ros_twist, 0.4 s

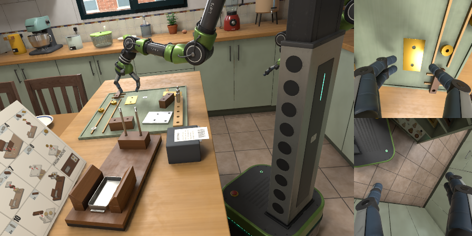R 151 -224 856, 42 -2 -91, 91 -4 42, 126, tips 0 -75 146, 12 74 147, -12 74 147. L 576 462 933, 0 -1 -100, 62 79 -1, 66, tips 0 42 146, 12 -42 147, -12 -41 147. Base. Camera -565 976 1386, 72 -50 -47, -62 -78 -11

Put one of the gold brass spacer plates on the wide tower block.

right_twist: {linear: {x: 0.000, y: 0.000, z: 0.000}, angular: {x: 0.00, y: 0.00, z: 0.00}}
right_gripper: {position: 0.126}
right_thumb: {thumb_x: 0.000, thumb_y: 0.000, thumb_z: 0.000}
right_index: {index_x: 0.000, index_y: 0.000, index_z: 0.000}
right_middle: {middle_x: 0.000, middle_y: 0.000, middle_z: 0.000}
left_twist: {linear: {x: 0.000, y: 0.001, z: -0.002}, angular: {x: 0.00, y: 0.00, z: 0.00}}
left_gripper: {position: 0.066}
left_thumb: {thumb_x: 0.000, thumb_y: 0.000, thumb_z: 0.000}
left_index: {index_x: 0.000, index_y: 0.000, index_z: 0.000}
left_middle: {middle_x: 0.000, middle_y: 0.000, middle_z: 0.000}
cmd_vel: {linear: {x: 0.000, y: 0.000}, angular: {z: 0.000}}
